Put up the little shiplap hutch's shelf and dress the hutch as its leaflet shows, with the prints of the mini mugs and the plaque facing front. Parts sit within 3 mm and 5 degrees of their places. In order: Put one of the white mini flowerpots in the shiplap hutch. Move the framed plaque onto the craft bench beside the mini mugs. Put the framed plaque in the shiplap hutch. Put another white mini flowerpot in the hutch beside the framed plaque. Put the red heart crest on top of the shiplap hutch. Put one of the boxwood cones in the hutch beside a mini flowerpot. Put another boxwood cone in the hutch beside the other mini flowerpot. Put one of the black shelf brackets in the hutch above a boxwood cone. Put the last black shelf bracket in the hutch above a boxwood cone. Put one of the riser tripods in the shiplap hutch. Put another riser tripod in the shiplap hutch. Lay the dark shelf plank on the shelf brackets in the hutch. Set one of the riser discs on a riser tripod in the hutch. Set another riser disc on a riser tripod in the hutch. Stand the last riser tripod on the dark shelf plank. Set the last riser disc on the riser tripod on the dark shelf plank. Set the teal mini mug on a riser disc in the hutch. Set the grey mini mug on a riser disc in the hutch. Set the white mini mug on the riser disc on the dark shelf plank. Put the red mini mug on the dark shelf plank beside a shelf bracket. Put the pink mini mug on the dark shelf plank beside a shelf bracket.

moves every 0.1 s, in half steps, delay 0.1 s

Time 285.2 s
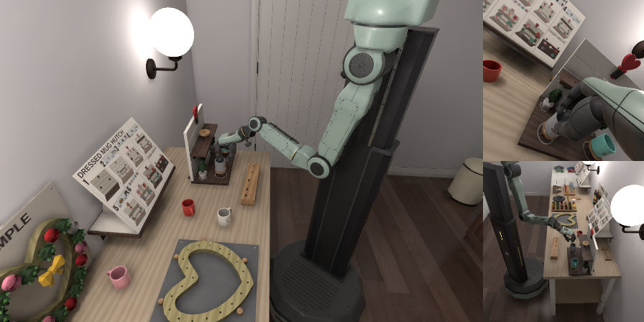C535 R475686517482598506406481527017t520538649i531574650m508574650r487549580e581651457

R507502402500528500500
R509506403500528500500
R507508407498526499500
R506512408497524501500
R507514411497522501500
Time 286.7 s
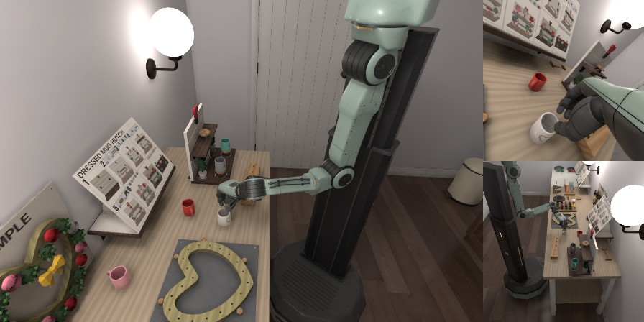C535 R481698447489598516444480581017t520538649i531574650m508574650r487549580e589652448

R501524483
R501514492
hold
hold
hold
R500510500
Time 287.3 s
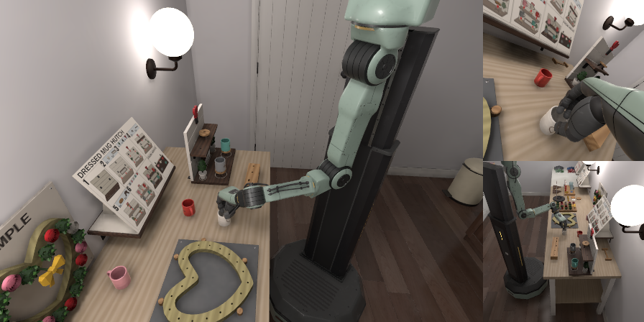C535 R481702444490598515445482582017t520538649i531574650m508574650r487549580e586652447

R501520498
R499524497
R498524499t500502500i500499500m500498500
R500518500t500505500i500495500m500495500
R500514500m500495500
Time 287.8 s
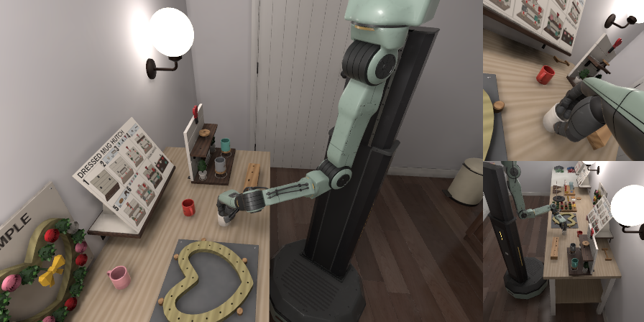C535 R481707443490598515445482582016t520538649i531574650m508574650r487549580e586652446

Rt500505500i500495500m500494500
Rt500499500i500495500m500494500
Rt500499500i500497500m500494500
Rt500505498i499498499m500498498
Rt501516495i499496498m500496497r500500497
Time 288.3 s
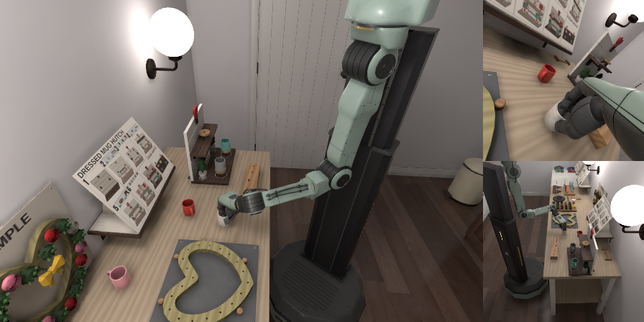C535 R481709443490598515445482581007t520541649i531568650m508566651r487549580e586652446

Rt502524491i498492496m499493495r500500496
Rt503524492i498490496m499491495
Rt502521492m499490495r500500497
R502498501r500500497
R503486503500498500500r500500497
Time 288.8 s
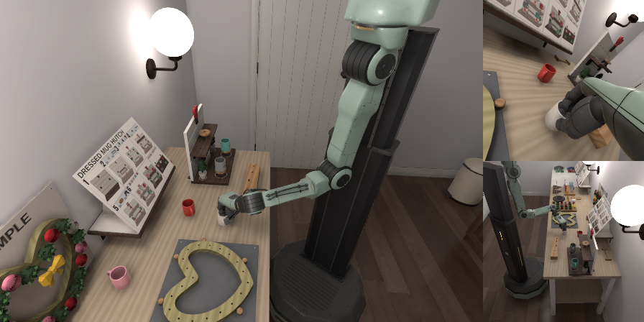C535 R481709443490598515445482581003t519545648i530568650m508567650r487549575e586652447

R502470510500494500500r500500497
R505454527499490502500r500501497
R512444547499488502500
R512436565502488501500r500501497
R511430577502488501500
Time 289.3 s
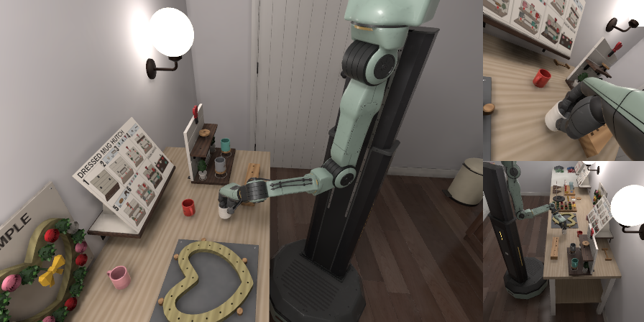C535 R482700449489599513439483578003t519545648i530568650m508567650r487550571e592652449

R509432583502488501500r500501497
R505436586502490501500
R501438586502492501500
R498438587504492502500
R493440589504492502500
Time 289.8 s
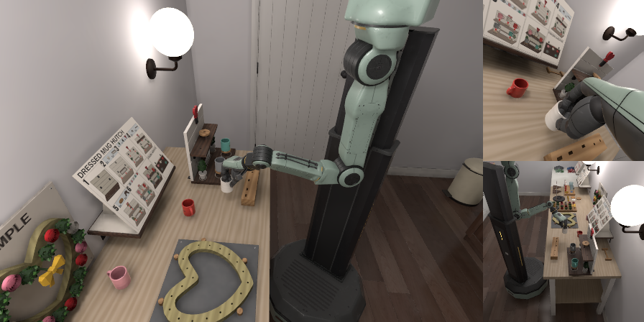C535 R484679475487598512431482570003t519545648i530568650m508567650r487551568e598652448

R490442590502492501500
R486444590502492501500
R483446591502492501500
R478448591502492501500
R474450591504492502500
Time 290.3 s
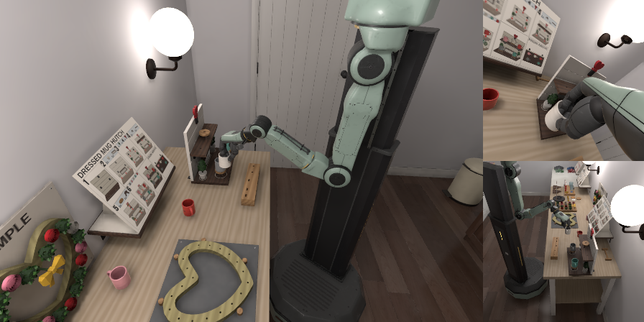C535 R481664500486598511425482563003t519545648i530568650m508567650r487551568e584652452

R470454590504492502500
R468456591502490501500
R461458592502490501500
R457462590502492501500
R453466589502490501500
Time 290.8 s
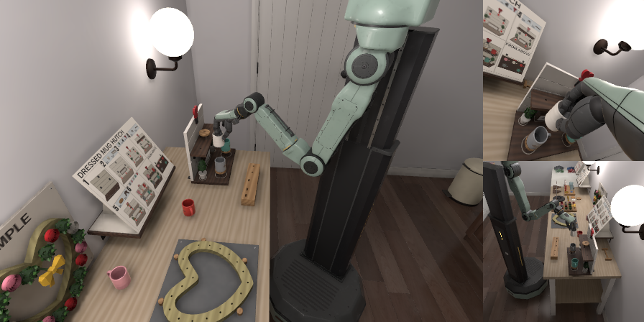C535 R471652526484598511419481556003t519545648i530568650m508567650r487551568e565647468

R447472588501488503500
R444480584501488503500
R444488576501488503500
R452498557501486503500
R465508539503486503500
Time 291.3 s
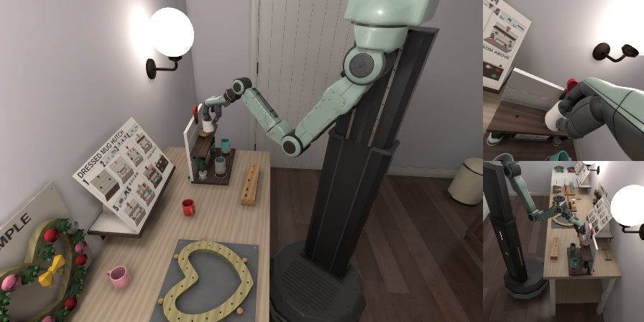C535 R456646549483598508413481545003t519545648i530568650m508567650r487551568e550636486

R480516520503492503500
R494518504501496503500
R500512496
hold
hold
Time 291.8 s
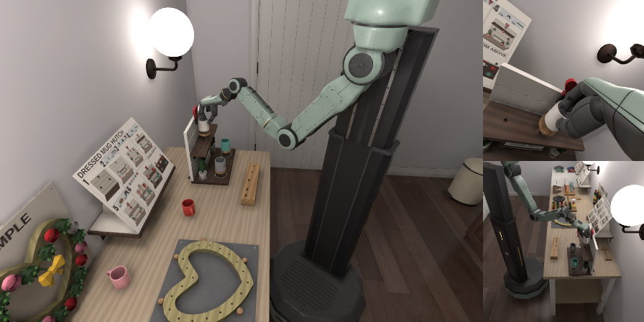C535 R452650553481598508411479540003t519545648i530568650m508567650r487551568e550635487

hold
R501506498
R503510499499498502500
R503510499
R501508498
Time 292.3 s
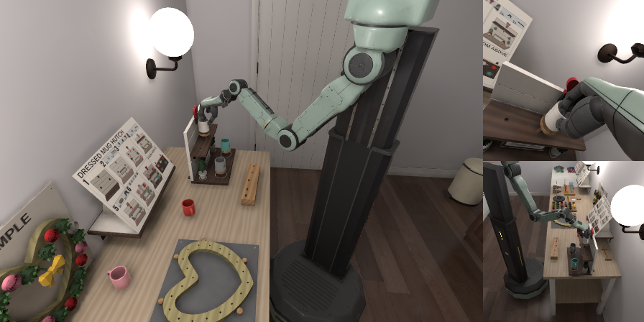C535 R452651553480598508410479539003t519545648i530568650m508567650r487551568e551636487

R501508498
R500506500
hold
hold
R501500498t502515495i499492497m499492496r500501500
Rt500505499i500497499m500497499
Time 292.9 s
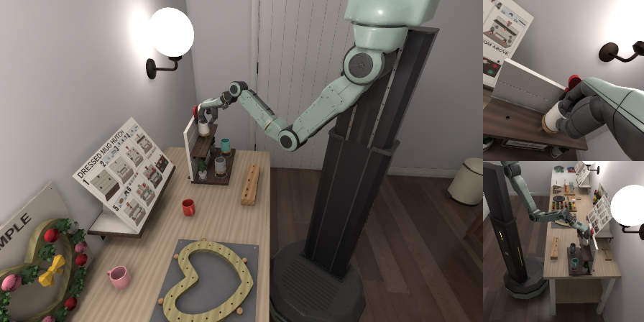C535 R453653553480598507410479539003t519545648i530568650m508567650r487551567e551636486

Rt500499500i500501500m500501500r500499500
Rr500499500
Ri500501500m500501500
Rt500499500i500501500m500501500
Rt500497500i500503500m500503500
Rt500496500i500505500m500504500
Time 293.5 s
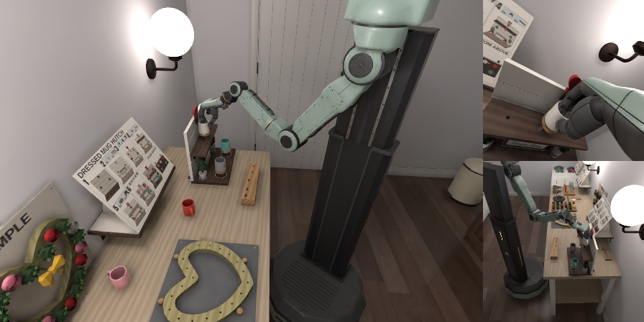C535 R453653552480598508410479539007t519543648i530570650m508569650r487550568e551636486

hold
R500500500t500499500i500502500r500500501
R500498500t500499500m500502500r500499506
R500490500r500498509
R500480500r500498509
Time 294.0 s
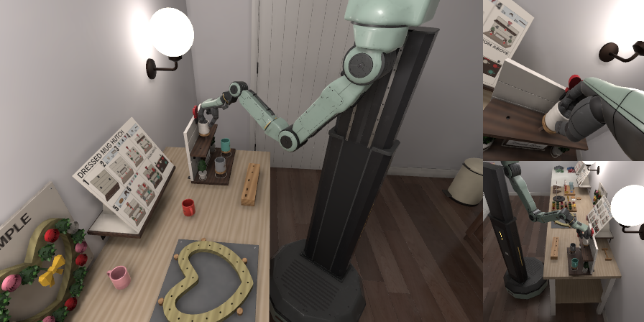C535 R453653552480598507410479539015t519540648i530574650m508573650r487550569e551636486

R500474500t500499501r500499506
R500472500
R500482500r500500502
hold
hold
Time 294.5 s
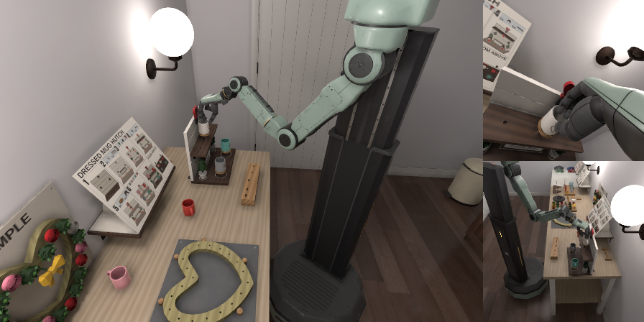C535 R452647553480598508410478539017t519538649i530574650m508574650r487548579e550635488

R506486496500494500500i500499500m500499500
R514470493500488500500
R533460486500484500500
R551456475500480500500
R567458464500478500500
